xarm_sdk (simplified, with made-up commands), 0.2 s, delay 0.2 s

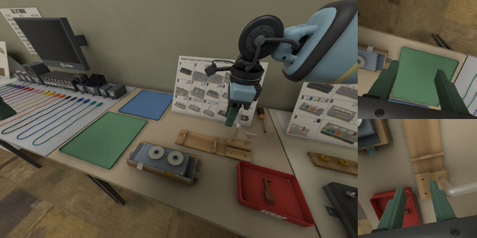R 499 -176 181, 0 1 -100, 94 -35 -1, 35. L 403 302 305, 1 -1 -100, 33 95 0, 54. Base. Camera 223 -4 420, 76 -4 -65, -5 -100 0
right.set_servo_cartesian([499.0, -176.0, 180.6, -179.6, -0.4, 69.4])
right.set_gripper_position(269)
left.set_servo_cartesian([402.7, 301.5, 305.1, -179.8, 0.5, 160.9])
left.set_gripper_position(415)
base.move(0.0, 0.0, 0.0)

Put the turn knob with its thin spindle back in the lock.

right.set_servo_cartesian([510.2, -266.9, 148.6, -179.6, -0.2, 69.4])
left.set_servo_cartesian([402.9, 301.2, 304.8, -179.8, 0.4, 160.9])
